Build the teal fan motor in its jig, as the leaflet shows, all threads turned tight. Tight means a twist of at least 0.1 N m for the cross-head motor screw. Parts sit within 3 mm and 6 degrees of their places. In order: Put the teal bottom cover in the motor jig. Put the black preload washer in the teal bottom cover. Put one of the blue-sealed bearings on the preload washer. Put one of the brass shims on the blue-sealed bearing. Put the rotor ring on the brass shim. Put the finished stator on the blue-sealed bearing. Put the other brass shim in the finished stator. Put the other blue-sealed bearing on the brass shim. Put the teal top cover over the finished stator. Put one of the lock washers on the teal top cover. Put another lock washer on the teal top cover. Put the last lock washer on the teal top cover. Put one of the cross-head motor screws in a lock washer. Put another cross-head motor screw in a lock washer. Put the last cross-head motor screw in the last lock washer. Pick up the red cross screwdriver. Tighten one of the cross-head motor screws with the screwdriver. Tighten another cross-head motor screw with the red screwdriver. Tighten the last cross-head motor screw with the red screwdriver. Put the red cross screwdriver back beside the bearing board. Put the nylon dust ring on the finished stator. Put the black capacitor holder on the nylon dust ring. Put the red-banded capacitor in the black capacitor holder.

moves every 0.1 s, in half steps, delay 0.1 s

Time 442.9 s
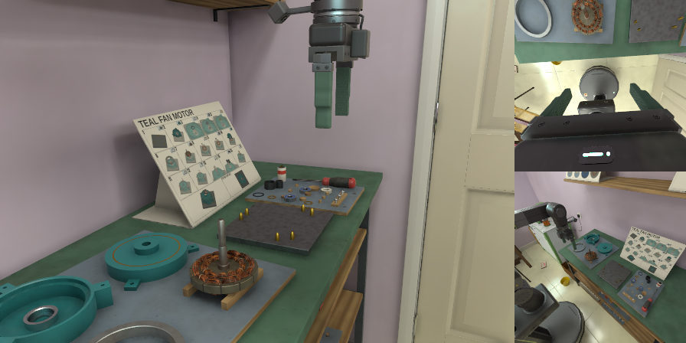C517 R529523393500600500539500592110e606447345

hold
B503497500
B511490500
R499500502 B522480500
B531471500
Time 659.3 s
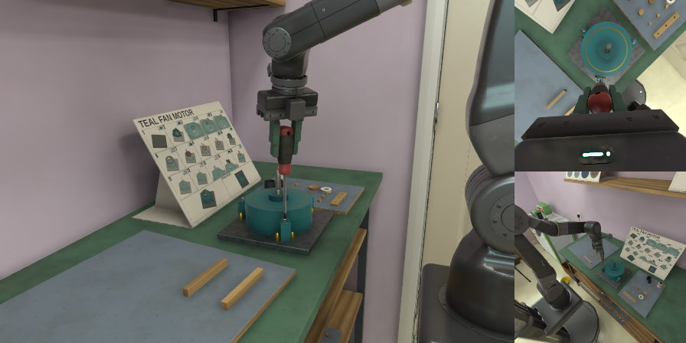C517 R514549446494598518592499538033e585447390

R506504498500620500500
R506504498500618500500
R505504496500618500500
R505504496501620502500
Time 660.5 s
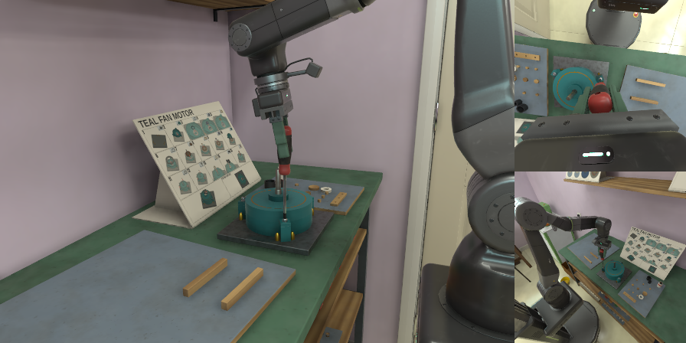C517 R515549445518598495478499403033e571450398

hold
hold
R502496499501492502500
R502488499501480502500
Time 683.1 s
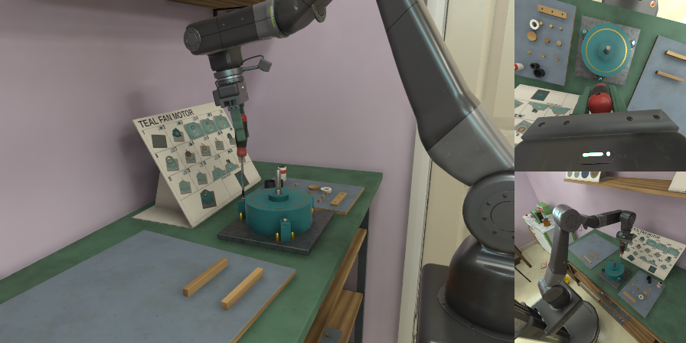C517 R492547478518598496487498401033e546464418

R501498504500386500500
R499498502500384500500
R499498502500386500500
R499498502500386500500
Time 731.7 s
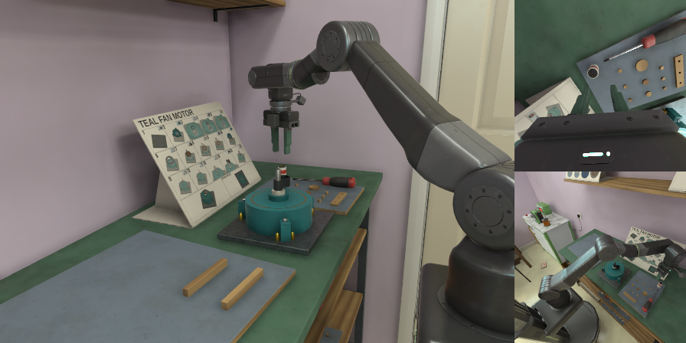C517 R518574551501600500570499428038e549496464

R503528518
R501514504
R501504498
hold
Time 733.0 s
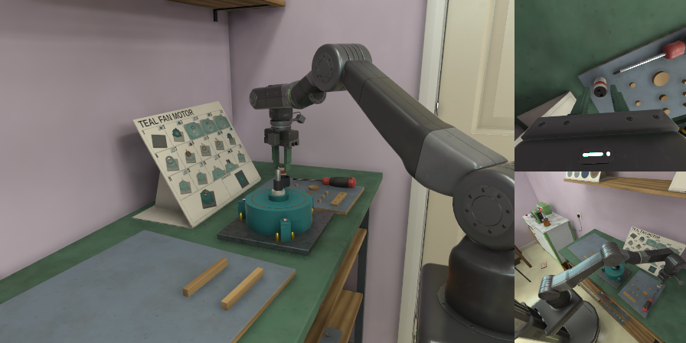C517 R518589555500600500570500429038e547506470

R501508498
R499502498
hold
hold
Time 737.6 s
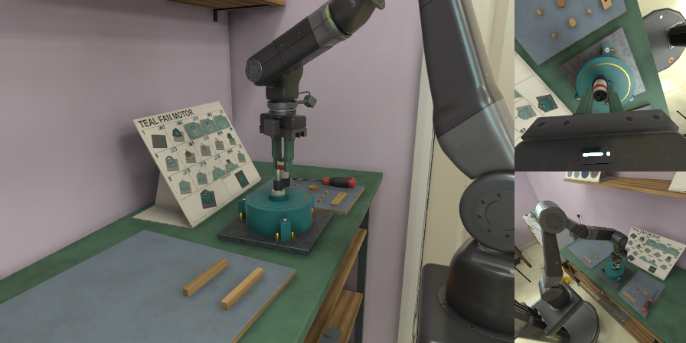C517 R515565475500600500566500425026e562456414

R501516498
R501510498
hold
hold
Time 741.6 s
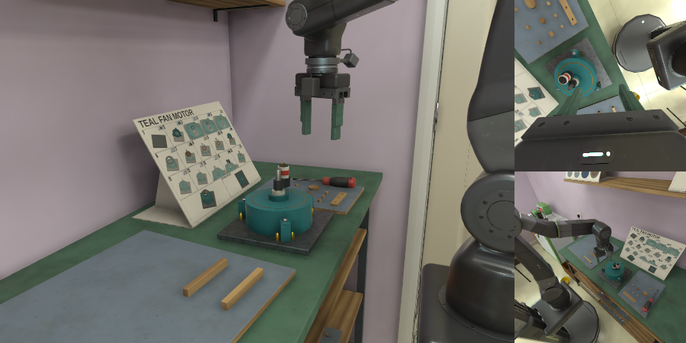C517 R534542456499600501566501425070e589447390

hold
hold
hold
hold
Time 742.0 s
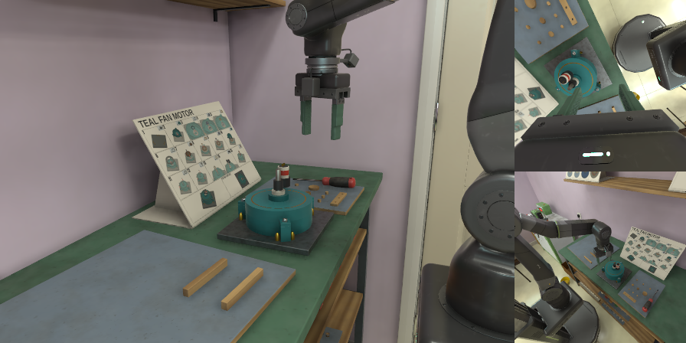C517 R534542455499600501566501425070e589447390

done
